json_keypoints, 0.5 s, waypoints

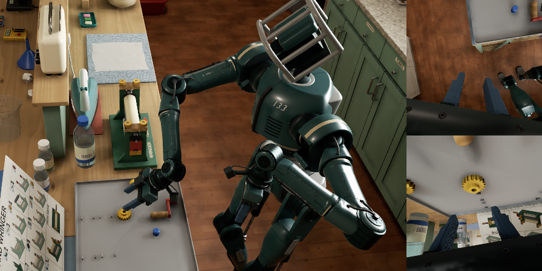R 582 -20 948, 61 -32 -73, 36 93 -10, 59. L 350 292 1127, 27 1 -96, -55 -82 -16, 34. Base. Camera 952 1141 2286, -36 -67 -65, -91 40 9
{"right": {"points": [509.7, 18.0, 1036.0, 568.1, -56.7, 952.4, 596.7, 16.9, 944.2]}, "left": {"points": [318.0, 290.3, 1242.2, 335.4, 269.7, 1122.2, 364.9, 313.8, 1131.0]}, "base": [0.0, 0.0, 0.000]}

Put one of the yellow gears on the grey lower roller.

{"right": {"points": [518.0, 30.5, 1023.5, 574.5, -43.3, 937.8, 611.3, 27.1, 938.2]}, "base": [-0.1, 0.0, 0.000]}
